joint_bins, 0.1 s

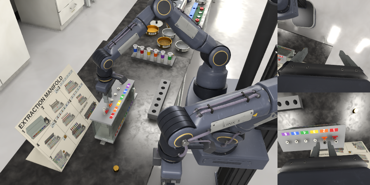R joints -13 54 16 75 -35 66 56, 539 -23 221, 0 0 -100, 25 97 0, 26. L joints -9 -12 -32 95 -25 87 -23, 281 450 431, 0 0 -100, 0 100 0, 110. Torso joints 574. Base. Camera 334 807 1115, 5 -70 -71, -100 -8 0

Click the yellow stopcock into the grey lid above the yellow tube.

136 119 134 139 124 128 120 67 128 128 128 128 128 129 128 255 127 128 128 128
